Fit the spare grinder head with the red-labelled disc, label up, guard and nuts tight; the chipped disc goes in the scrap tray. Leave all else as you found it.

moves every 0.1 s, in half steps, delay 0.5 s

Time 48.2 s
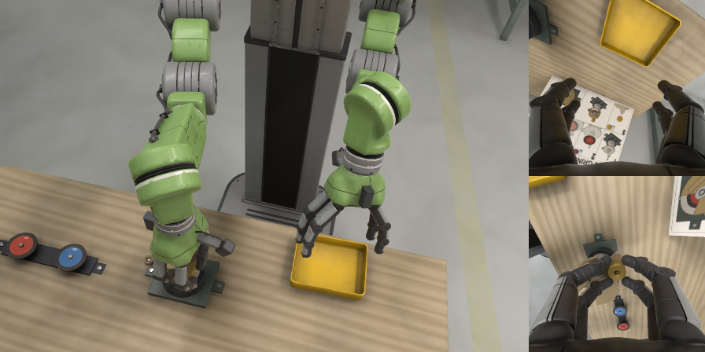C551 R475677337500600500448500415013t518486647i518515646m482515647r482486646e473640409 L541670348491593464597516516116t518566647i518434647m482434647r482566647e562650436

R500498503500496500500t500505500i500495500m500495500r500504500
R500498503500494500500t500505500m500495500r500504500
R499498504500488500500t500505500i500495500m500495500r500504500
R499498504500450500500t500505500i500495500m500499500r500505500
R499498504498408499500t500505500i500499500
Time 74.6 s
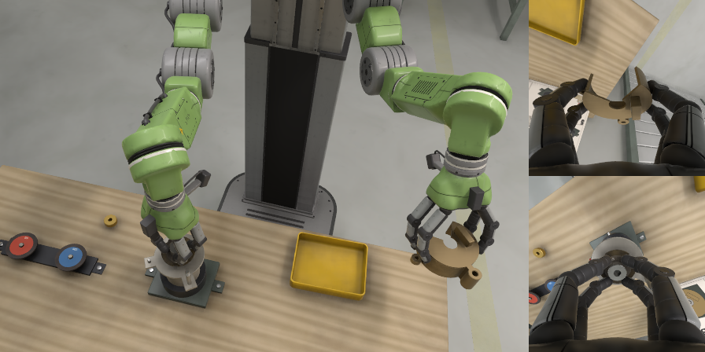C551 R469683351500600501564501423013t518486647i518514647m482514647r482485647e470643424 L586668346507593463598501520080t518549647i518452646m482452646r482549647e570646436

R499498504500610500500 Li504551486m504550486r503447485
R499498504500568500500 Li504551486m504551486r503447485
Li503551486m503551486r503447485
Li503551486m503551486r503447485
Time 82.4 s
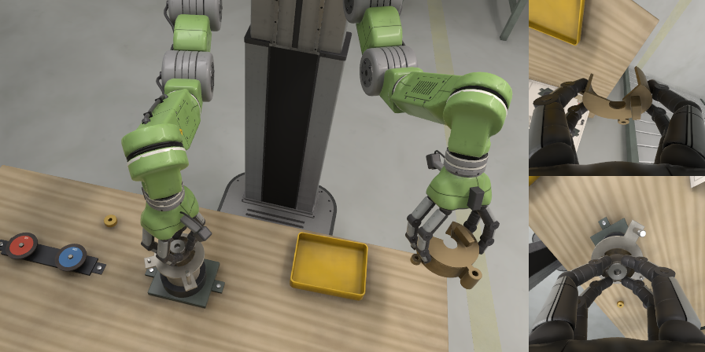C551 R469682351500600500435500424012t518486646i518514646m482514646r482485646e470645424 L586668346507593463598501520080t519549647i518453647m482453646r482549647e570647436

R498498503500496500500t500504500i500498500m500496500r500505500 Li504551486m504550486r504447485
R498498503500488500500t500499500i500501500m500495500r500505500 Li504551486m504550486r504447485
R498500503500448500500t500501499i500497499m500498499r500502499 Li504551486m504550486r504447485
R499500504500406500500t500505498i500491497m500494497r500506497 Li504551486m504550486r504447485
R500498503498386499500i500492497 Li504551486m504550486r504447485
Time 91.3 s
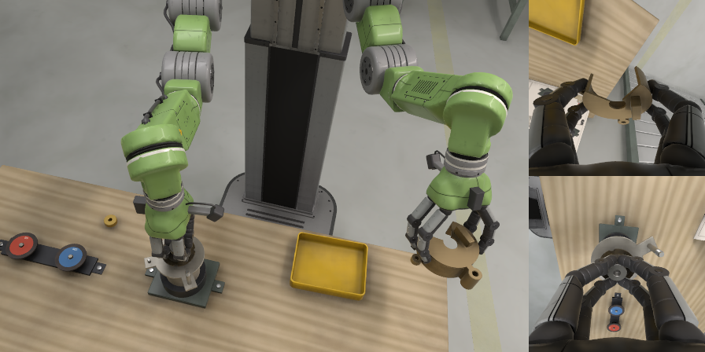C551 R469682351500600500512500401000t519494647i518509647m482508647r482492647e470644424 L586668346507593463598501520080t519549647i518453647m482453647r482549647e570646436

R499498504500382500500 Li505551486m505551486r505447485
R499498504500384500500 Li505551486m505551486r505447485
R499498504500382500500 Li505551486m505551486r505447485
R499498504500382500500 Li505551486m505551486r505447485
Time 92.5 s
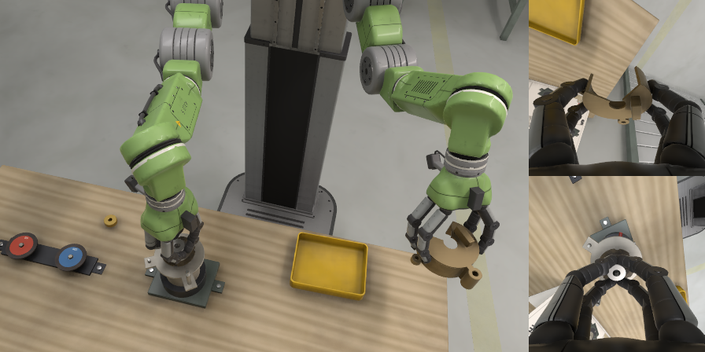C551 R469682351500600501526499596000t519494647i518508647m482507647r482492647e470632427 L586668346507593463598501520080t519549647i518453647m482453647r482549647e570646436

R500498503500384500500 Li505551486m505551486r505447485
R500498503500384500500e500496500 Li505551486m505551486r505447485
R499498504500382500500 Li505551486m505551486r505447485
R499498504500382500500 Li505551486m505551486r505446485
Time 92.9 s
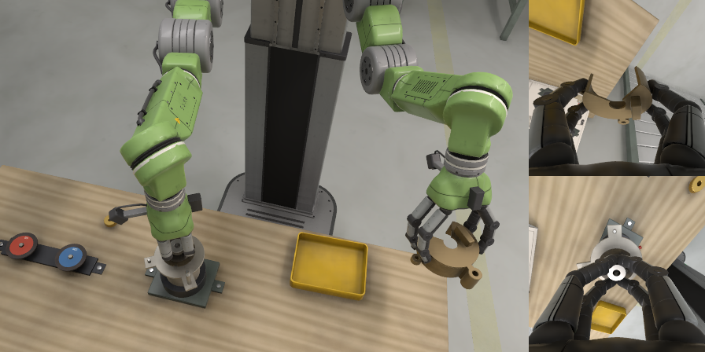C551 R469682351500600500452500588000t519494647i518508647m482507647r482492647e470628428 L586668346507593463598501520080t519549647i518453647m482453647r482549647e570646436

R500498503500410500500 Li505551486m505551486r505446485
R500498503500456500500 Li505551486m505551486r505447485
Li505551486m505551486r505447485
Li505551486m505551486r505447485
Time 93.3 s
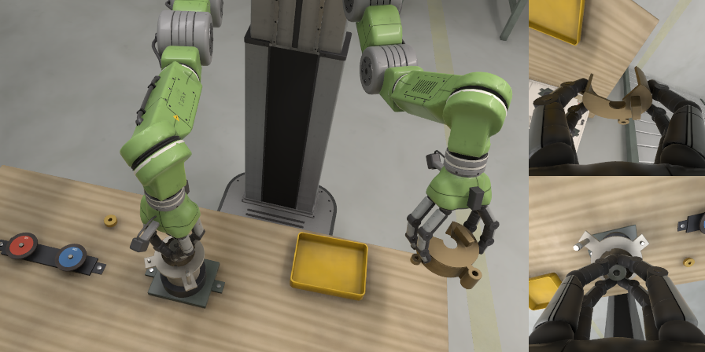C551 R469682351499600500402499519000t519494647i518508648m482507647r482492647e470626428 L586668346507593463598501520080t519549647i518453647m482453647r482549647e570647436

Li505551486m505551486r505446485
Rt499504498i500491496m500494497r500508496 Li505551486m505551486r505446485
R499498504500502500500t499499499i500497498m500499499r500502498 Li505551486m505551486r505447485
R499498504500504500500t499494500i500504499m500505500r500496499 Li505551486m505551486r505447485
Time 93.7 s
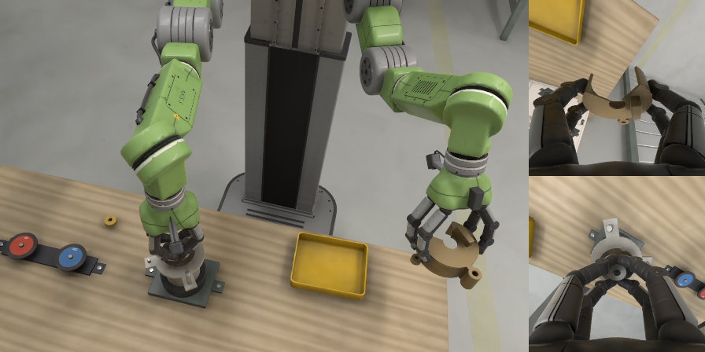C551 R469682351499600500406499467000t519494647i518508648m482507647r482493647e470624428 L586668346507593463598501520080t519549647i518453647m482453647r482549647e570646436

R500498503500506500500t499492500i500506499m500507500r500494500 Li505551486m505551486r505447485
R500498503498530499500t499492500m500507500r500493500 Li505551486m505551486r505446485
R498498503498574499500i500505500m500506500 Li505551486m505551486r505446485
R498498503500606500500t500499500i500502500r500498500 Li505551486m505551486r505446485
R499498502500616500500i500501500m500501500 Lt498469494i505551486m505551486r505447485
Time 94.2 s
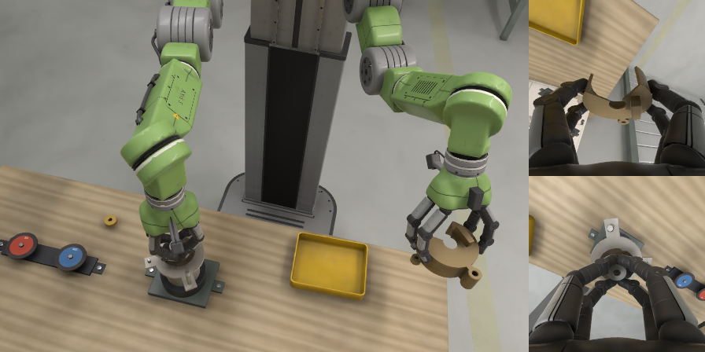C551 R469682351499600500405499468000t519493646i518509647m482508647r482492647e470624428 L586668346507593463598501520080t519549647i518453647m482453647r482549647e570646436

R499500502500618500500i500499500m500499500r500501500 Li505551486m505551486r505447485
R500500503500618500500t500501500 Li505551486m505551486r505447485
R499498504500618500500 Lt499469495i505551486m505551486r505447485
R499498504500616500500 Li505551486m505551486r505447485
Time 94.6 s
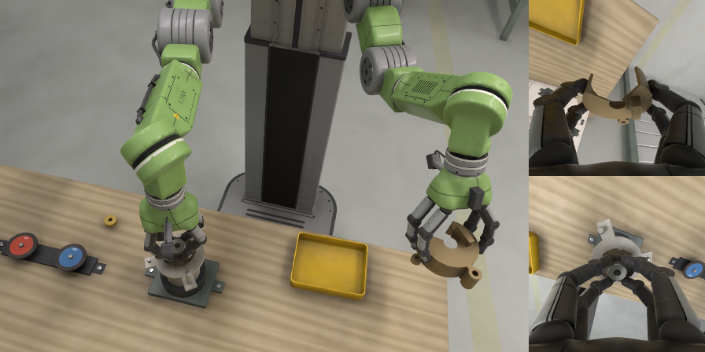C551 R469682351500600500400500505015t518484646i518515647m482515646r482485647e470627428 L586668346507593463598501520080t519549647i518453647m482453647r482549647e570646436

R500498503500616500500 Li505551486m505551486r505447485
R499498502500618500500 Li505551486m505551486r505447485
R499500502500618500500 Li505551486m505551486r505447485
R498500503500616500500 Li505551486m505551486r505447485
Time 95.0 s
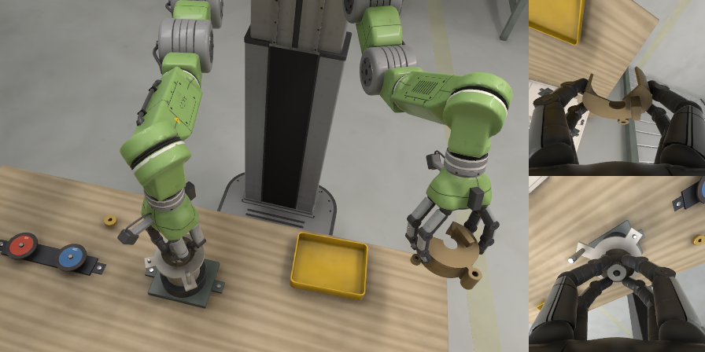C551 R469682351500600500441500581013t518485646i518515647m482515646r482486647e470631427 L586668346507593463598501520080t518549646i518453647m482453647r482549647e570646436

R499498504500616500500 Li505551486m505551486r505447485
R500498503500618500500 Li505551486m505551486r505447485
R499498502500618500500 Li505551486m505551486r505447485
R499498502500618500500 Li505551486m505551486r505447485
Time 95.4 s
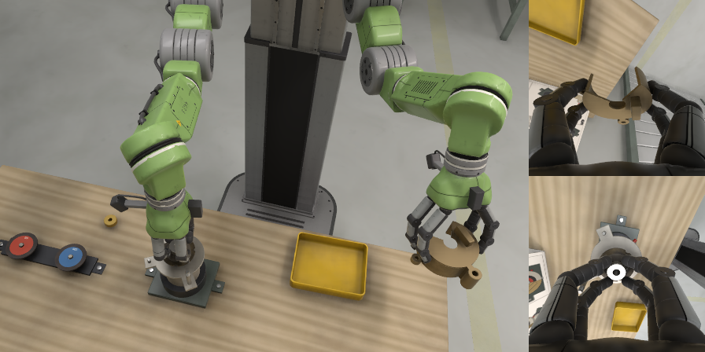C551 R469682351500600501535500594013t518486646i518514647m482515646r482486647e470636426 L586668346507593463598501520080t518549646i518453647m482453647r482549647e570646436

R499498502500618500500 Li505551486m505551486r505447485
R499500504500616500500e500506497 Li505551486m505551486r505447485
R499500504500616500500 Li505551486m505551486r505447485
R499498504500616500500e500502497 Li505551486m505551486r505447485
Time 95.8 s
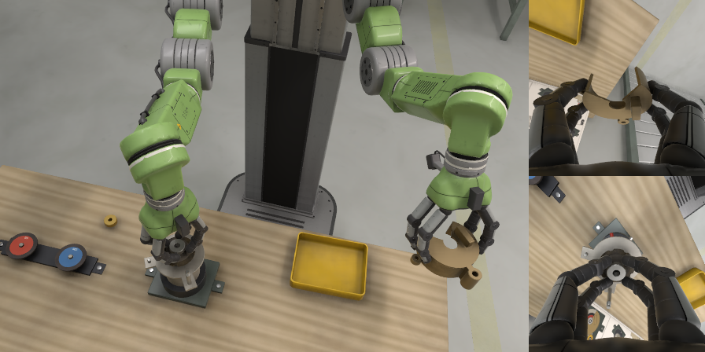C551 R469682351500600500590500543013t518486646i518514647m482515646r482486647e470640425 L586668346507593463598501520080t518549646i518453647m482453647r482549647e570646436

R499498502498618499500 Li505551486m505551486r505447485
R499498502498618499500 Li505551486m505551486r505447485
R498500503500616500500 Li505551486m505551486r505447485
R499498504500616500500 Li505551486m505551486r505447485
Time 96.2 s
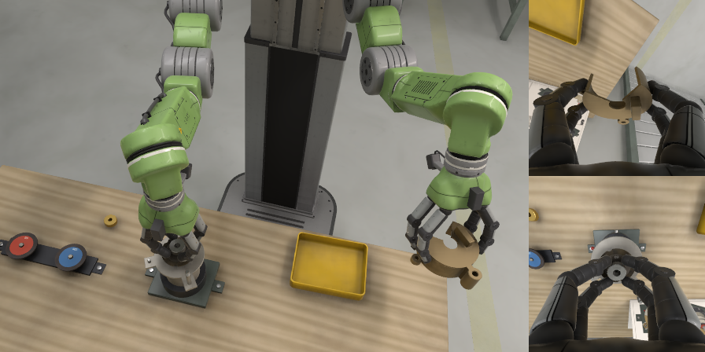C551 R469682351500600500591500458013t518486646i518514647m482515646r482486647e470643424 L586668346507593463598501520080t518549646i518453647m482453647r482549647e570646436

R499498504500618500500 Li505551486m505551486r505447485
R500498503500618500500 Li505551486m505551486r505447485
R500498503500590500500 Li505551486m505551486r505447485
R500498503500544500500 Li505551486m505551486r505447485
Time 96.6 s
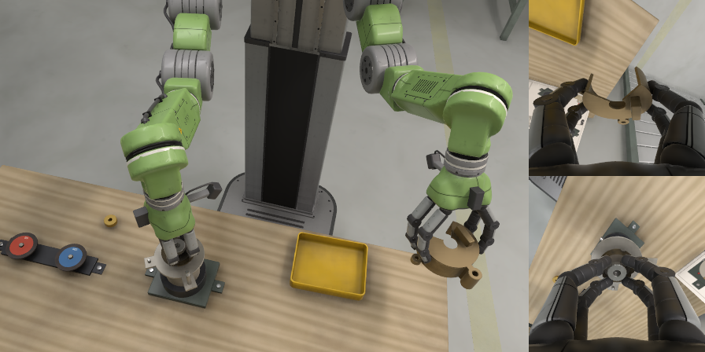C551 R469682351500600500525500403013t518486646i518514647m482515646r482486647e469645424 L586668346507593463598501520080t518549646i518453647m482453647r482549647e570646436

Li505551486m505551486r505447485
R498498503 Li505551486m505551486r505447485
Re500478510 Li505551486m505551486r505447485
Li505551486m505551486r504447485
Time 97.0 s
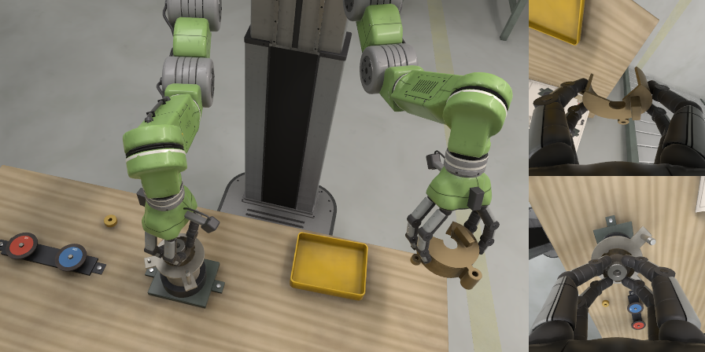C551 R469682351500600500443500418013t518486646i518514647m482515646r482486647e470647423 L586668346507593463598501520080t518549646i518453647m482453647r482549647e570646436

Li505551486m505551486r504447485
Rt500504500i500495500m500496500r500505500 Li505551486m505551486r504447485
R499498504500496500500 Li504551486m504551486r504447485
Rt500504500i500495500m500495500r500505500 Li504551486m504551486r504447485
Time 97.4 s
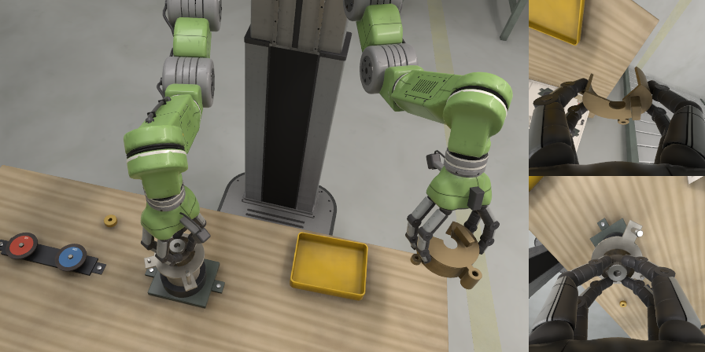C551 R469682351500600500435500424013t518486646i518514647m482515646r482486647e470647423 L586668346507593463598501520080t518549646i518453647m482453647r482549647e570646436

R500498503500496500500t500499500i500499500m500495500r500506500e500492503 Li504551486m504551486r504447485e500502497
R500498503500470500500m500495500r500501500 Li504551486m504551486r504447485
R498498503498426499500m500494500 Li504551486m504551486r504447485
R499498504498394499500t500501500i500497499m500498499r500504499 Li504551486m504551486r504447485
R500498503500386500500t500504499i500492497m500496498r500508497 Li504551486m504551486r504447485
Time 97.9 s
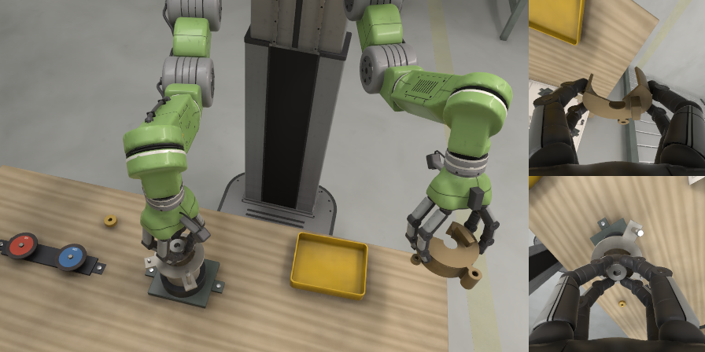C551 R469682351500600500436500423007t518489647i518511647m482512647r482490647e470647423 L586668346507593463598501520080t518549646i518453647m482453647r482549647e570646436

R502496501500384500500 Li504551486m504551486r504447485
R500496503500384500500 Li504551486m504551486r504447485
R502496504500384500500t500503499 Li504551486m504551486r504447485
R502496504500384500500 Li504551486m504551486r504447485
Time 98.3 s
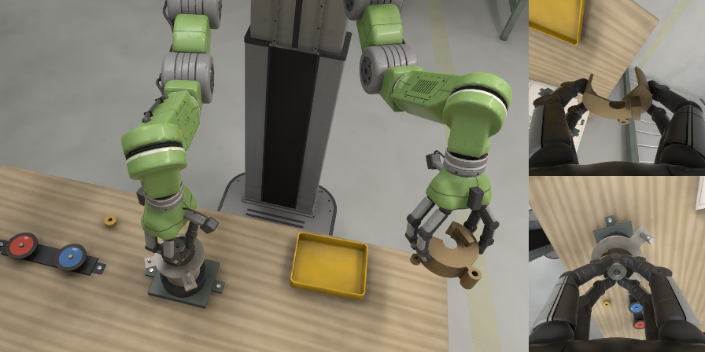C551 R468682351500600500479500402009t518487647i518513648m482507647r482491647e469645424 L586668346507593463598501520080t518549646i518453647m482453647r482549647e570646436

R502496504500384500500 Li504551486m504551486r504447485
R501496506500384500500 Li504551486m504551486r504447485
R501496506500384500500 Li504551486m504551486r504447485
R501496506500384500500 Li504551486m504551486r504447485
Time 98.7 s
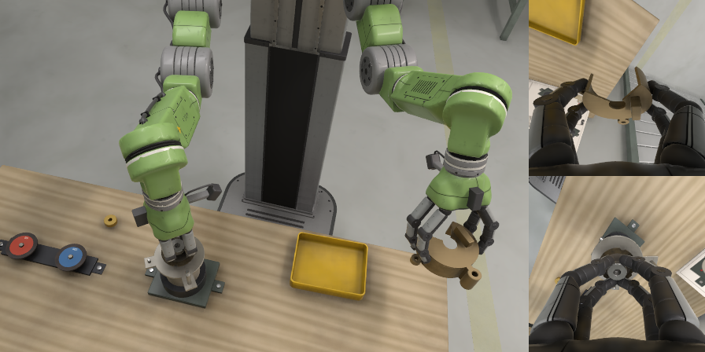C551 R468682351500600500561500420006t518489646i518511647m482507646r482493647e470642425 L586668346507593463598501520080t518549646i518453647m482453647r482549647e570646436

R501494506500384500500 Li504551486m504551486r504447485
R499494504500384500500 Li504551486m504551486r504447485
R499496504500384500500 Li504551486m504551486r504447485
R498494506500384500500 Li504551486m504551486r504447485
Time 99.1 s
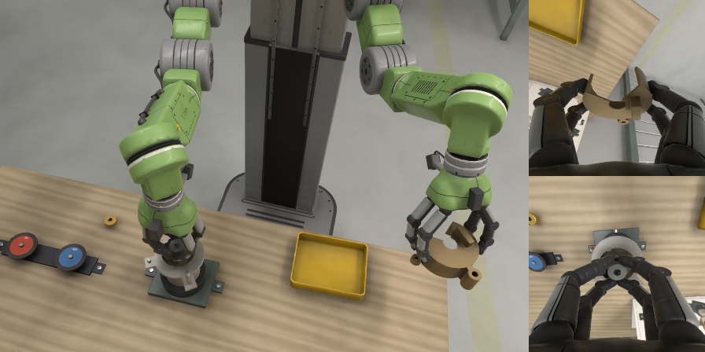C551 R469682350500600500600500495006t519489646i518511647m482507646r482493647e470638426 L586668346507593463598501520080t518549646i518453647m482453647r482549647e570646436

R498494506498386499500 Li504551486m504551486r504447485
R498496503498386499500 Li504551486m504551486r504447485
R498496503500384500500 Li504551486m504551486r504447485
R498496503500384500500 Li504551486m504551486r504447485
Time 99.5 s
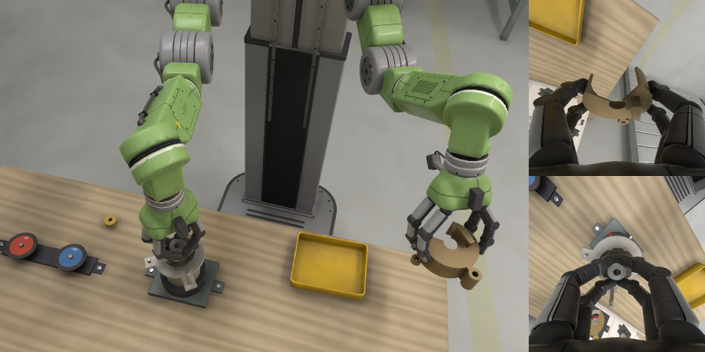C551 R469682351500600501568500573005t519489646i518510647m482507646r482493647e470634426 L586668346507593463598501520080t518549646i518453647m482453647r482549647e570646436

R498496503500384500500 Li504551486m504551486r504447485
R499498502500384500500 Li504551486m504551486r504447485
R500498503498392499500 Li504551486m504551486r504447485
R499496504498404499500e499498502 Lt500469495i504551486m504551486r504447485
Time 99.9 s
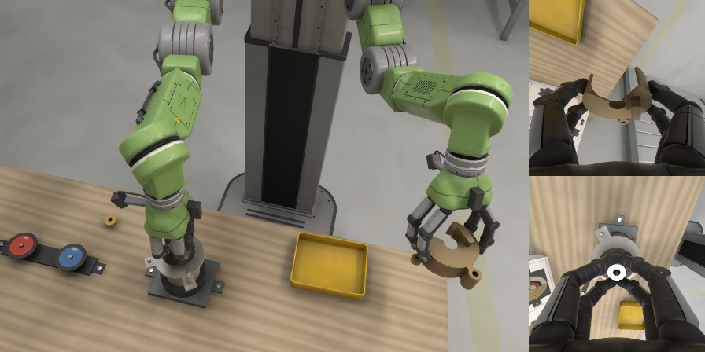C551 R469681351500600501488499599005t519489647i518510647m482507646r482493647e470630427 L586668346507593463598501520080t518549646i518453647m482453647r482549647e570646436

R498498503499414502500 Li504551486m504551486r504447485
R498498503499416502500e500502497 Li504551486m504551486r504447485
R500496503500416500500i500495498r500506497 Li504551486m504551486r504447485
R500498503500416500500 Li504551486m504551486r504446485
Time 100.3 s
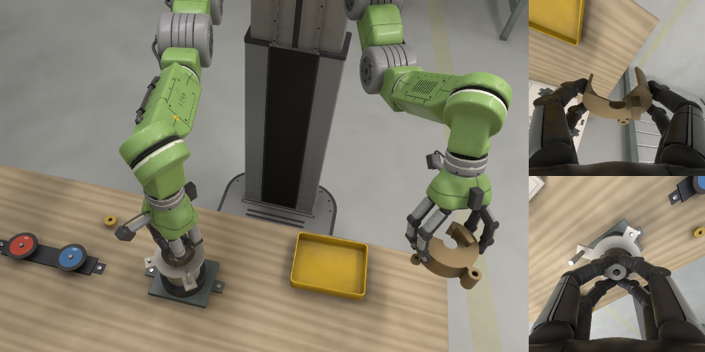C551 R469681351500600500418500557005t519489647i518510647m482507646r482493647e470626428 L586668346507593463598501520080t518549646i518453647m482453647r482549647e570646436

R499498502500436500500 Li504551486m504550486r504446485
R498498503501470498500 Li504551486m504550486r504447485
Li504551486m504551486r504447485
Li504551486m504551486r504447485
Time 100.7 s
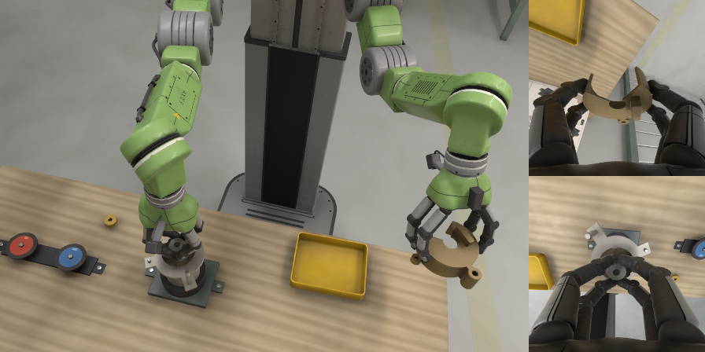C551 R469681351499600500400499496005t519489647i518510647m482507646r482493647e470626428 L586668346507593463598501520080t519549646i518453647m482453647r482549647e570647436

Li504551486m504551486r504447485
R500492503 Li504551486m504550486r504446485
R500480503 Li504551486m504550486r504446485
R499466504497500500500t500504498 Li504551486m504551486r504447485
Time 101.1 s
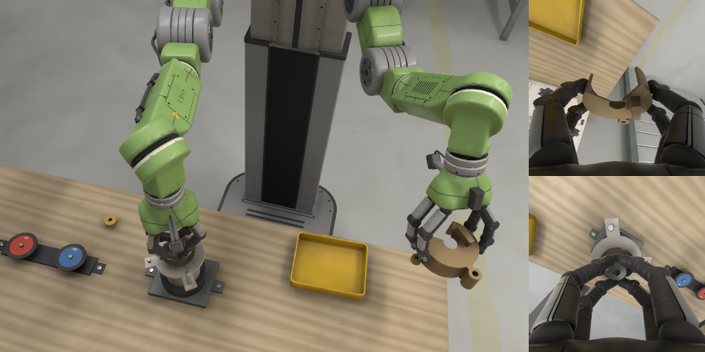C551 R469681351500600500406500467005t519489647i518510647m482507646r482493646e470624428 L586668346507593463598501520080t519549646i518453647m482453647r482549647e570647436

R498452506e500488500 Li504551486m504551486r504447485
R492448514489504501500e498508522 Li504551486m504551486r504447485e498492503
R485452526472508501500m500496499r500506498 Li504551486m504550486r504447485
R477464543462514500500t499503499 Li504551486m504550486r504447485
R471480553457518499500i501493498m501495498r501507497 Li504551486m504550486r504447485
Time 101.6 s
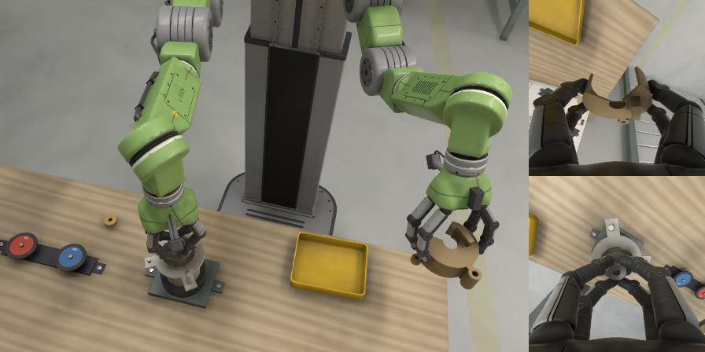C551 R469678351500600500406500467005t519489646i518510647m482507646r482493646e470622428 L586668346507593463598501520080t519549646i518453647m482453647r482549647e570647436

R467506558463518499500t499504498i501492497m501494497r501509496 Li504551486m504551486r504447485
R466546560477520497500i501492497m501495497r501508496 Li504551486m504551486r504447485
R465580557492522497500i501493497m501495498 Li504551486m504550486r504447485
R465596551507520495500t500504499i501494498m501496499r501507498 Li504551486m504550486r504447485
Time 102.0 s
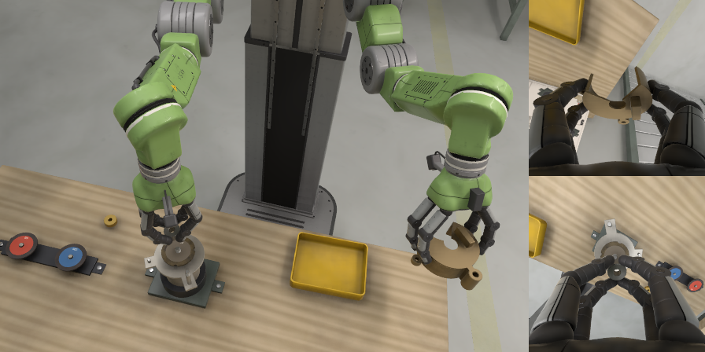C551 R467668354499599485404495472005t519490646i518510647m482507646r482493646e469628441 L586668346507593464598501520080t519549646i518453647m482453647r482549647e570646436

R469598546518518494500t500503499i501495498m501497499r501505498 Li504551486m504550486r504447485
R471596543531518494500i501495498r501505498 Li504551486m504551486r504447485
R473586540536516493500i501494498m501495498r501506497 Li504551486m504551486r504447485
R477570533535512494500t499504498i501493497r501507496 Li504551486m504550486r504447485
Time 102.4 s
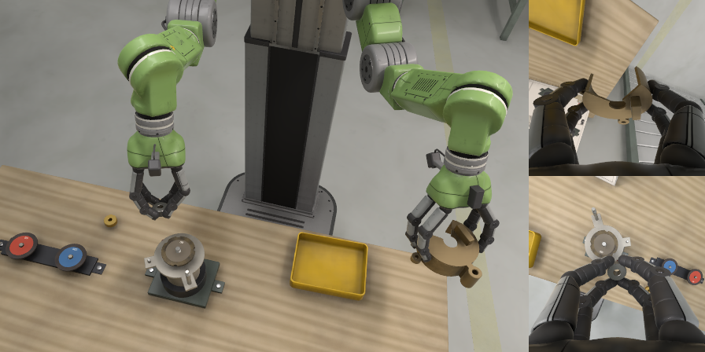C551 R460673366496593463401491488004t518490646i518510647m482507646r482494646e469640463 L586668346507593463598501520080t519549646i518453647m482453647r482549647e570646436

R485558526529510495500i501492497m501494497r501508496 Li504551486m504550486r504447485
R489546517521508496500i501492497m501495498r501508497 Li504551486m504550486r504447485
R494536511511504499500i501492497m501495498r501507497 Li504551486m504551486r504447485
R498532506504502501500i501493497m501495498r501507497 Li504551486m504551486r504447485
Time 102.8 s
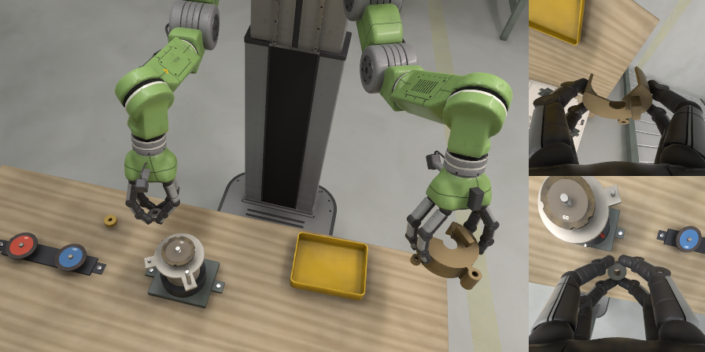C551 R452696376497598483400498502005t519490646i518510647m482507646r482494646e468644463 L586668346507593463598501520080t519549646i518453647m482453647r482549647e570646436

R499530504502500501500t500503499i501495498m501497499r501505498 Li504551486m504550486r504447485
R500524503i501495498m501497499r501505498 Li504551486m504550486r504447485
R499514502i501495498m501497499r501505498 Li504551486m504550486r504447485
R500506503i501495498m501496498r501505498 Li504551486m504551486r504447485
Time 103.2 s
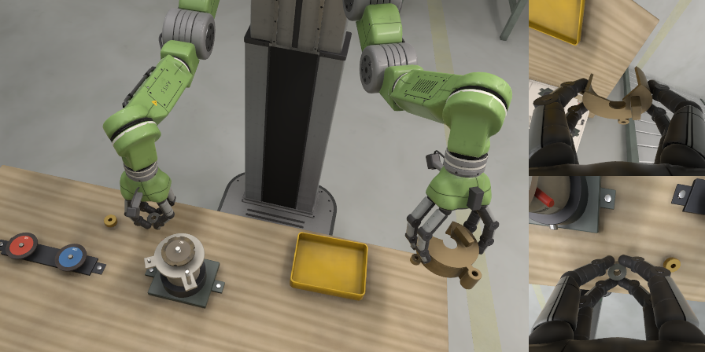C551 R450706380500600499400500507004t518490646i518510647m482507646r482494646e466645457 L586668346507593463598501520080t519549646i518453647m482453647r482549647e570646436

Li504551486m504551486r504447485
Li504551486m504550486r504447485
R499498502 Li504551486m504550486r504447485
Ri500502500r500498500 Li504551486m504550486r504447485
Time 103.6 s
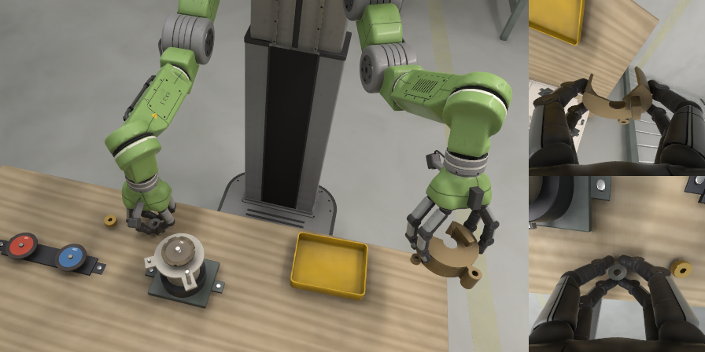C551 R450712381499600500400499507005t519490646i518510647m482508646r482494646e466647456 L586668346507593463598501520080t519549646i518453647m482453647r482549647e570646436

Li504551486m504550486r504447485
Li504551486m504550486r504447485
Ri500502500m500497499r500498500 Li504551486m504550486r504447485
Li504551486m504550486r504447485
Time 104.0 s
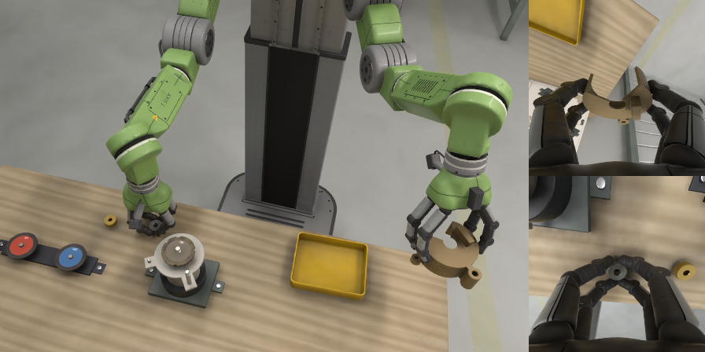C551 R450713381499600500400499507005t519490646i518510647m482507646r482494646e466647456 L586668346507593463598501520080t519549646i518453647m482453647r482549647e570646436

Rt499501500 Li504551486m504550486r504447485
Ri500502500m500498500r500498500 Li504551486m504550486r504447485
Li504551486m504550486r504447485
Li504551486m504550486r504447485
